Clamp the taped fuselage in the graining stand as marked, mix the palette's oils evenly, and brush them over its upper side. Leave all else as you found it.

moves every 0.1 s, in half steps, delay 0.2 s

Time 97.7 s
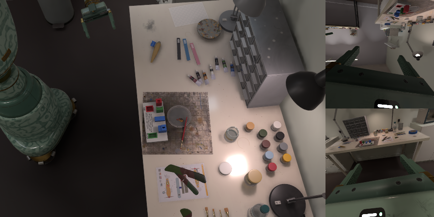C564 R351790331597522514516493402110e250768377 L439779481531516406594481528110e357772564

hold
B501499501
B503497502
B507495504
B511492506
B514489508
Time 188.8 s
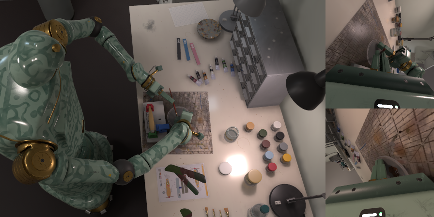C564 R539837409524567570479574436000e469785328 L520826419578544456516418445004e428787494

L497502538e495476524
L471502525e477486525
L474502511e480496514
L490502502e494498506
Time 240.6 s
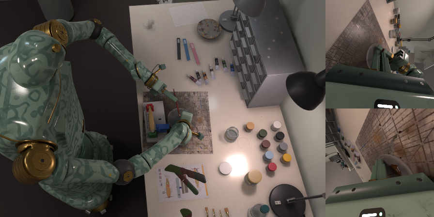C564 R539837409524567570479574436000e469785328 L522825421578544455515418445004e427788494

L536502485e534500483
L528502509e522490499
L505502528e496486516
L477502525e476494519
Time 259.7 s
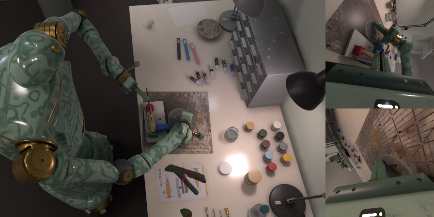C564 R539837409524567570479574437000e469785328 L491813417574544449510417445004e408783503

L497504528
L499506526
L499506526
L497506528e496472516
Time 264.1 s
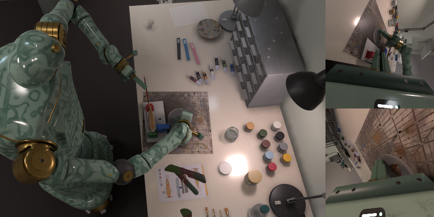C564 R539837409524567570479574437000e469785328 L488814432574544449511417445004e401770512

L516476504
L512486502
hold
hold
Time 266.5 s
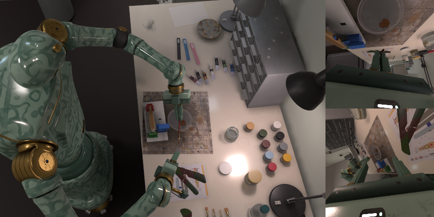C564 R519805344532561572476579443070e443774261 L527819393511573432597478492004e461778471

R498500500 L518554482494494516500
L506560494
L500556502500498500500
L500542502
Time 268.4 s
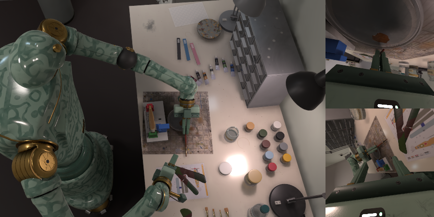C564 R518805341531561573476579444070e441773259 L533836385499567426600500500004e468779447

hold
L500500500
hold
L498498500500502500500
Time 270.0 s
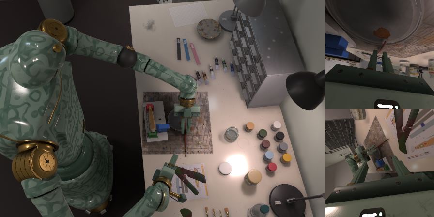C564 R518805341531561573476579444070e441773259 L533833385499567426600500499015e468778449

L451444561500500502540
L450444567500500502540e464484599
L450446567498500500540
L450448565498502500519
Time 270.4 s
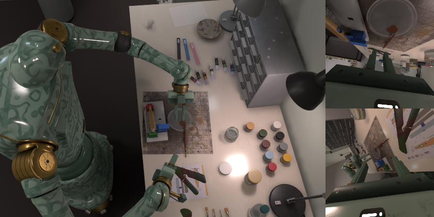C564 R518805341531561573476579444070e441773259 L523819398499568427600500500051e460778474

L455454557
L467464543
L479476529
L490488514
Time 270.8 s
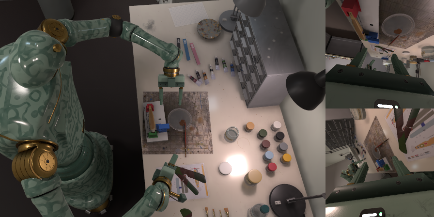C564 R518804341531561573476579444070e441773259 L515810410500568426600500499070e454774486

hold
hold
hold
hold
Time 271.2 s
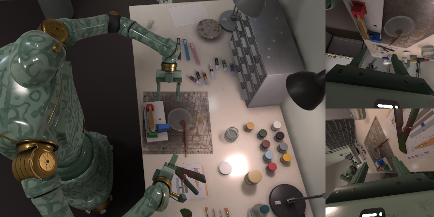C564 R518805341531561573476579444070e441773259 L513807412499567426600500499070e451773490

hold
hold
hold
L498498500
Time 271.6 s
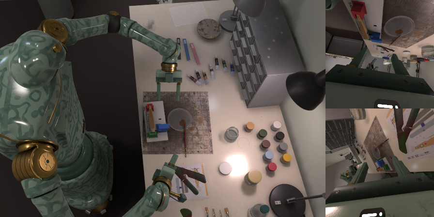C564 R518805341531561573476579444070e441773259 L513807412499567426600501499070e451773490

hold
hold
hold
hold
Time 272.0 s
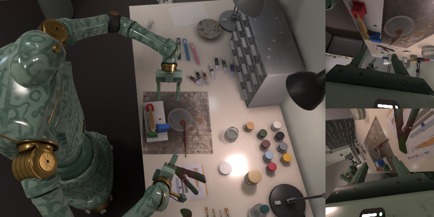C564 R518805341531561573476579444070e441773259 L513807412499567426600501499070e451773490

done
